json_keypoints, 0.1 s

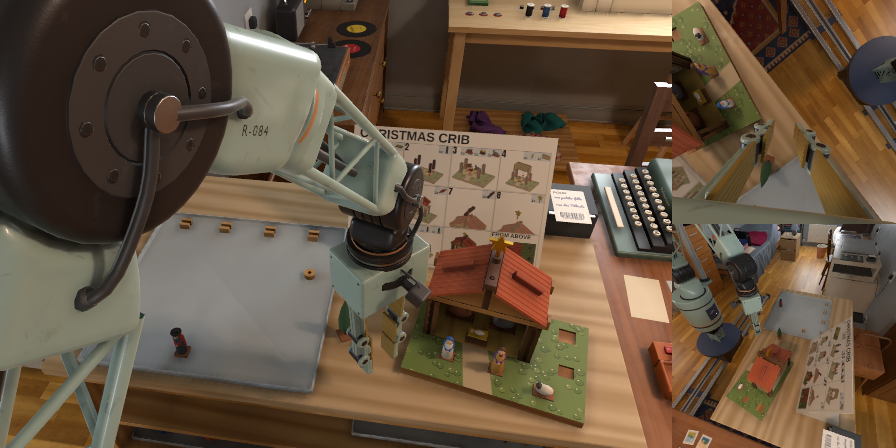R 713 -252 129, 0 -2 -100, -70 72 -1, 40. Base. Camera 185 -286 888, 73 13 -67, 16 -99 -2
{"arm": {"points": [713.3, -250.3, 249.3, 734.0, -273.8, 129.7, 692.6, -231.0, 129.0]}, "base": [0.0, 0.0, 0.000]}

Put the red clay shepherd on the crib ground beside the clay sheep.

{"arm": {"points": [718.7, -194.0, 254.4, 736.5, -217.5, 134.3, 700.7, -170.0, 134.4]}, "base": [0.0, -0.1, 0.000]}
